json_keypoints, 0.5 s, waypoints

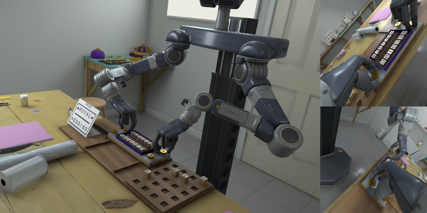R 403 -145 51, -2 6 -100, -30 95 6, 28, tips 15 25 124, 24 68 125, 6 68 125, -10 40 64, -22 39 57. L 401 101 51, 5 -3 -100, -91 41 -6, 24, tips 16 -28 124, 24 -66 125, 6 -68 125, -9 -41 58, -21 -40 52. Base. Camera 1062 742 530, -66 -69 -32, -74 66 10
{"right": {"points": [404.9, -152.2, 171.2, 410.0, -167.7, 49.9, 395.8, -122.3, 52.9], "thumb": [14.8, 25.3, 124.5], "index": [23.8, 68.3, 125.4], "middle": [5.7, 67.6, 124.8], "ring": [-9.8, 40.2, 63.7], "little": [-21.5, 39.1, 57.4]}, "left": {"points": [394.9, 105.0, 170.9, 381.0, 110.6, 49.8, 421.2, 92.4, 52.4], "thumb": [16.0, -28.1, 124.2], "index": [23.7, -66.3, 125.2], "middle": [6.4, -68.4, 125.4], "ring": [-9.5, -40.8, 57.6], "little": [-21.4, -40.3, 52.0]}, "base": [0.0, 0.0, 0.000]}

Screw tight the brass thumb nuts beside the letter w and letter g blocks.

{"right": {"points": [408.3, -150.1, 170.2, 412.6, -154.5, 49.7, 395.5, -134.9, 51.2], "thumb": [14.8, 31.3, 124.5], "index": [23.8, 63.8, 125.5], "middle": [6.5, 63.4, 124.9], "ring": [-9.8, 40.2, 66.6], "little": [-21.5, 39.1, 59.4]}, "left": {"points": [394.2, 102.1, 170.2, 384.0, 102.1, 49.4, 419.1, 102.2, 51.5], "thumb": [15.2, -27.7, 124.2], "index": [23.7, -62.2, 125.3], "middle": [6.4, -62.9, 124.4], "ring": [-9.6, -39.8, 66.0], "little": [-21.5, -39.1, 59.7]}, "base": [0.1, -0.1, 0.001]}
